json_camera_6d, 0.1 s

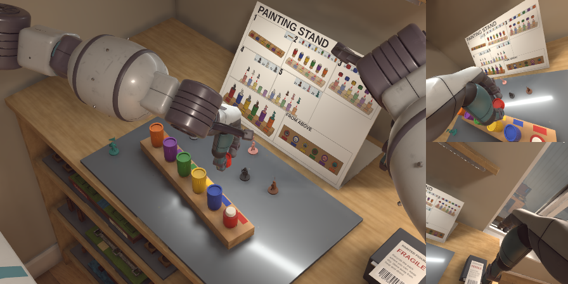R 324 -7 863, 9 65 75, 82 -48 32, 119, tips 21 -14 152, 30 130 154, 6 130 155. L 24 30 1195, 1 72 69, -29 67 -69, 24, tips 22 -35 153, 34 -78 155, 9 -80 155. Camera 997, 0 -72 -70
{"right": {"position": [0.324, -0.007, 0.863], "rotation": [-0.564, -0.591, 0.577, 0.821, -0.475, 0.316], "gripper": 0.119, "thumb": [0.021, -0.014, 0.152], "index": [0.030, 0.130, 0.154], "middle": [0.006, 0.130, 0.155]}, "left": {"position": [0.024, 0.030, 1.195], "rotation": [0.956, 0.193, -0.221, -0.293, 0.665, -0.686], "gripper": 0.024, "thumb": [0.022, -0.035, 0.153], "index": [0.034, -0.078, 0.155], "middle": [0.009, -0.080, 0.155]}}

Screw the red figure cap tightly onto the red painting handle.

{"right": {"position": [0.324, -0.007, 0.863], "rotation": [-0.564, -0.591, 0.576, 0.821, -0.476, 0.316], "gripper": 0.119, "thumb": [0.021, -0.014, 0.152], "index": [0.030, 0.130, 0.154], "middle": [0.006, 0.130, 0.155]}, "left": {"position": [0.030, 0.065, 1.163], "rotation": [1.000, 0.020, -0.006, -0.018, 0.693, -0.720], "gripper": 0.009, "thumb": [0.023, -0.050, 0.149], "index": [0.033, -0.072, 0.153], "middle": [0.008, -0.072, 0.152]}}
